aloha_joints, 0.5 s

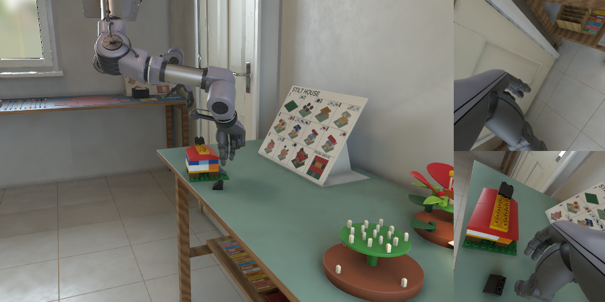R joints -3 41 80 80 -73 -85, 364 -450 91, 0 1 -100, 36 93 1, 44, tips 15 17 124, 23 76 125, 5 77 126, -11 40 66, -27 37 60. L joints -29 11 126 -4 -89 -1, 218 358 152, -47 26 -85, -88 -3 48, 96, tips 15 12 123, 26 -105 124, 5 -106 125, -16 -106 122, -39 -101 104. Torso joints 576. Base. Camera 232 -1608 428, 11 96 -26, 99 -12 0
[-0.501, 0.196, 2.202, -0.067, -1.557, -0.017, 1.00, 0.015, 0.012, 0.123, 0.026, -0.105, 0.124, 0.005, -0.106, 0.125, -0.016, -0.106, 0.122, -0.039, -0.101, 0.104, -0.047, 0.724, 1.395, 1.400, -1.280, -1.483, 0.46, 0.015, 0.017, 0.124, 0.023, 0.076, 0.125, 0.005, 0.077, 0.126, -0.011, 0.040, 0.066, -0.027, 0.037, 0.060, 0.576, 0.000, 0.000, 0.000]

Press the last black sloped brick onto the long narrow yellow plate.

[-0.501, 0.199, 2.202, -0.064, -1.558, -0.016, 1.00, 0.015, 0.012, 0.123, 0.026, -0.105, 0.124, 0.005, -0.106, 0.125, -0.016, -0.106, 0.122, -0.040, -0.102, 0.103, 0.201, 0.663, 1.015, 1.316, -1.472, -1.840, 0.47, 0.015, 0.017, 0.124, 0.023, 0.076, 0.125, 0.005, 0.076, 0.126, -0.012, 0.040, 0.065, -0.027, 0.037, 0.060, 0.576, 0.000, 0.000, 0.000]
